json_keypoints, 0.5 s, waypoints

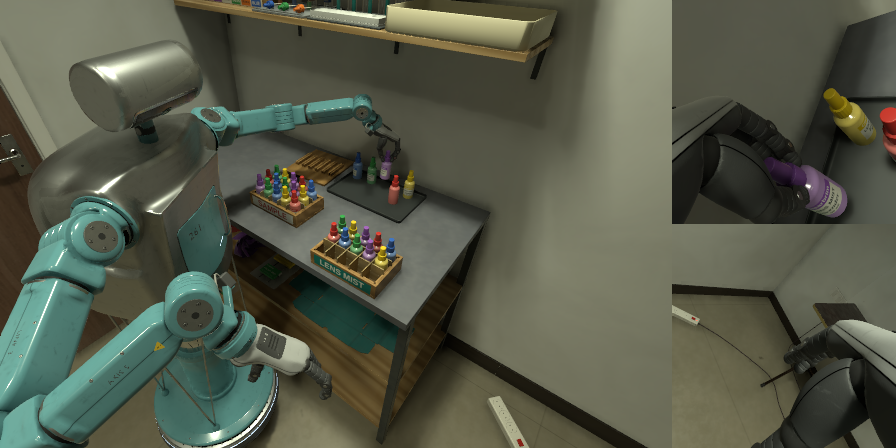R 439 -348 200, 0 0 -100, 100 0 0, 96, tips 15 -12 123, 21 106 124, 4 106 125. L 581 567 134, 0 0 -100, -92 -39 0, 16, tips 15 -31 124, 24 -62 125, 6 -62 125. Base. Camera 548 -621 752, -10 78 -62, 99 14 1
{"right": {"points": [438.8, -348.5, 320.4, 380.6, -348.5, 200.5, 496.6, -348.3, 200.4], "thumb": [15.0, -12.0, 123.1], "index": [21.2, 105.6, 124.3], "middle": [4.0, 106.3, 125.3]}, "left": {"points": [581.3, 567.1, 254.5, 565.0, 560.3, 134.5, 597.9, 574.2, 134.5], "thumb": [15.1, -31.2, 123.8], "index": [23.8, -61.8, 125.3], "middle": [5.9, -62.2, 124.9]}, "base": [0.0, 0.0, 0.000]}

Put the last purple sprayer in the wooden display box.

{"right": {"points": [437.8, -348.2, 320.4, 379.8, -348.3, 200.4, 495.8, -348.2, 200.4]}, "left": {"points": [543.7, 470.7, 334.5, 534.0, 469.6, 214.4, 554.9, 472.8, 214.6], "thumb": [16.9, -51.1, 116.8], "index": [21.8, -51.3, 121.3], "middle": [5.8, -53.1, 120.8]}, "base": [0.3, -0.2, 0.000]}
